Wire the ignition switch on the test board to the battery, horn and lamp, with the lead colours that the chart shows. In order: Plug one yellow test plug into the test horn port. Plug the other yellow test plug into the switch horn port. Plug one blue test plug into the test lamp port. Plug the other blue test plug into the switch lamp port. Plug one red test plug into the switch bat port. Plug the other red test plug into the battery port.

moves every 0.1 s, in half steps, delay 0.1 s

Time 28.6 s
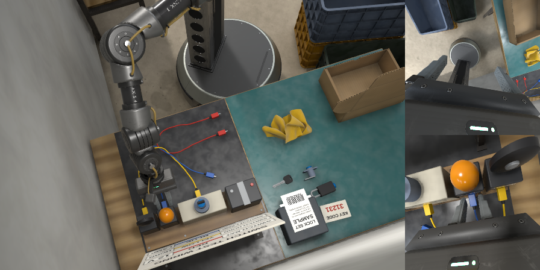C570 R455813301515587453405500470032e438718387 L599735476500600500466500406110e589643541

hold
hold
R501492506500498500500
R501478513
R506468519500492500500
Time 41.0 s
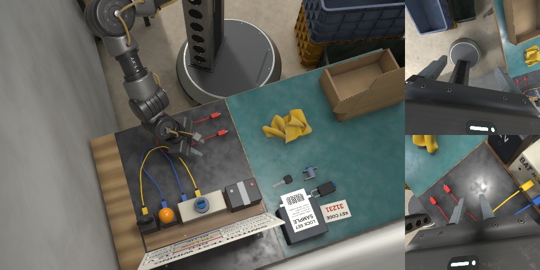C570 R484804347549587497494500400032e435699395 L599735476500600500466500406110e589643541

R515508548501462497500
R515510548499462498500
R512512543500466500500
R510512537500472500500
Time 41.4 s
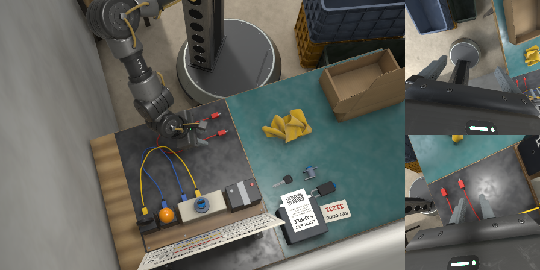C570 R487806357549587510520500402032e438697392 L599735476500600500466500406110e589643541

R509510529502480499500
R505508522502486499500
R504506514500492500500
R501502506500496500500
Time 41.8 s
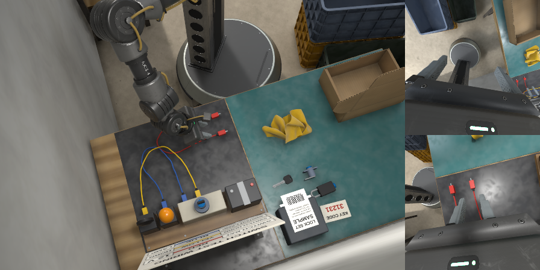C570 R488808362547586517533500406032e440697390 L599735476500600500466500406110e589643541

hold
hold
hold
R514514502
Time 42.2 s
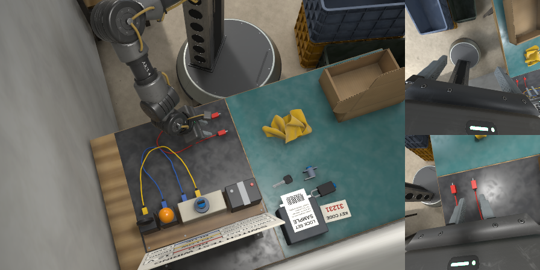C570 R488808362547586517534500406032e440697390 L599735476500600500466500406110e589643541

R531528506499500503500e506526484
R545544508498502505500
R550554508498502505500
R541552508
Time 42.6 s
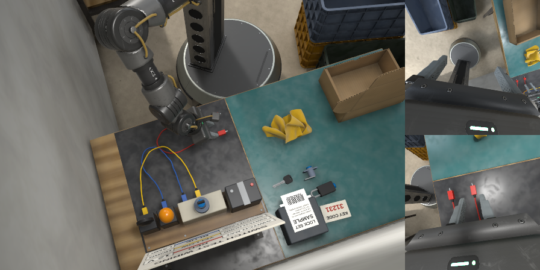C570 R496816364545588516533500406032e443703385 L599735476500600500466500406110e589643541

R529544507
R515528504
R511518504
R505510502
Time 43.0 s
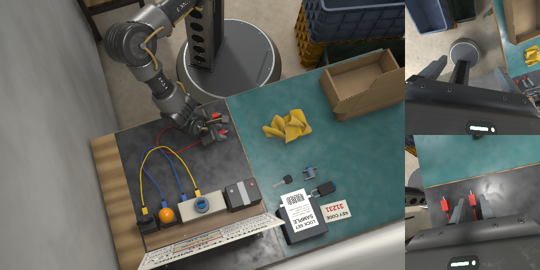C570 R500823365545588516533500406032e446708381 L599735476500600500466500406110e589643541

hold
hold
hold
R498500501500500500468
hold
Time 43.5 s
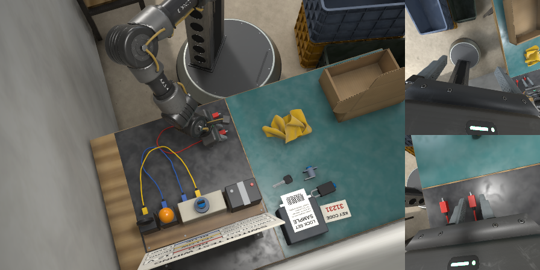C570 R501823365545588516533500406032e446708380 L599735476500600500466500406110e589643541

hold
hold
hold
hold
hold
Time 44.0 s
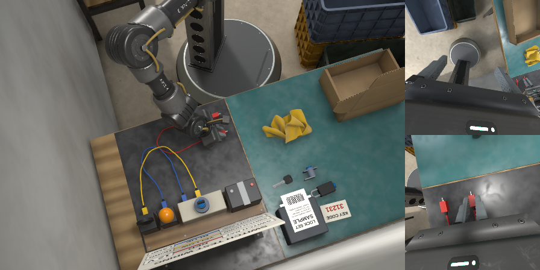C570 R501824365545588516533500406014e446708380 L599735476500600500466500406110e589643541

hold
R499486494500502500500
R498472486500506500500
R495468478500514500500
R495474474500522500500
